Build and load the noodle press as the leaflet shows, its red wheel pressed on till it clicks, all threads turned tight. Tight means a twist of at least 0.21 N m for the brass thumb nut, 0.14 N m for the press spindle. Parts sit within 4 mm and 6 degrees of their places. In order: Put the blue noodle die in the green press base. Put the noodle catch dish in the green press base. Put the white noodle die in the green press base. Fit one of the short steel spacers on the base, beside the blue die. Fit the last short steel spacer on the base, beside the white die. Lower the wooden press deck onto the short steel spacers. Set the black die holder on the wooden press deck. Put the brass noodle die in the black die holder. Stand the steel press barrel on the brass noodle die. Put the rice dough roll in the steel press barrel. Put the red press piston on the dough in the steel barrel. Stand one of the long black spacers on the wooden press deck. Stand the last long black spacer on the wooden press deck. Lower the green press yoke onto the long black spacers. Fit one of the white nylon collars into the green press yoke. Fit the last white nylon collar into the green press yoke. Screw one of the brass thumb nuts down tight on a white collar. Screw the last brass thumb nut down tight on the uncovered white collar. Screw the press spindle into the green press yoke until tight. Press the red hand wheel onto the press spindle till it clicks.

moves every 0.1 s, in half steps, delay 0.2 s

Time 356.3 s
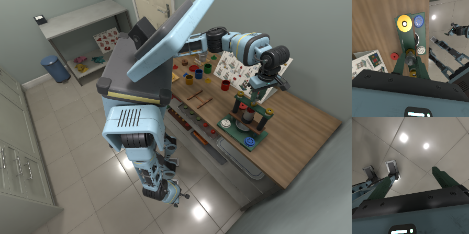C553 R473833317500600500497500400110e456704302 L578648384501600500402501480027e538609449

L501500502501604502500
L501500502501604502500
L501500502501602502500
L501500502501604502500
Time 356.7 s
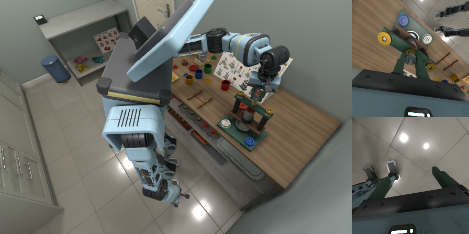C553 R473833317500600500497500400110e456704302 L578648384501600500417501556027e538610448

L501500502501606502500
L500500500501606502500
L497500499500606500500
L497500499500598500500
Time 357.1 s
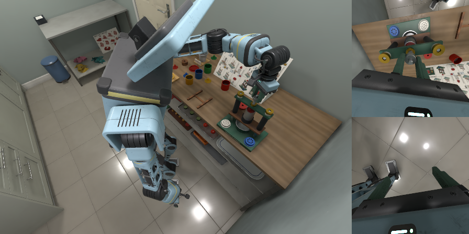C553 R473833317500600500497500400110e456704302 L579648384501600500480500598028e538610448

L498500501501562502500
L498500501501524502500
hold
hold
